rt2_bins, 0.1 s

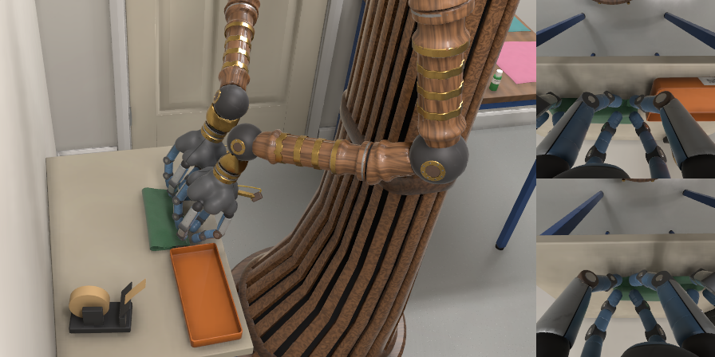R 407 -71 32, 42 0 -91, 64 71 29, 25, tips 0 -22 179, 22 0 179, 0 22 179, -23 0 179. L 405 73 31, 41 0 -91, -65 70 -30, 26, tips 0 23 179, 23 0 179, 0 -23 179, -23 0 179. Base. Camera 613 1172 1213, -25 -70 -67, -96 25 10

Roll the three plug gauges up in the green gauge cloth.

0 127 128 132 128 131 128 217 128 127 128 129 128 128 128 129 128 127 128 128 127 128 134 129 132 128 217 128 128 128 128 128 128 128 127 128 127 128 128 128 128 128
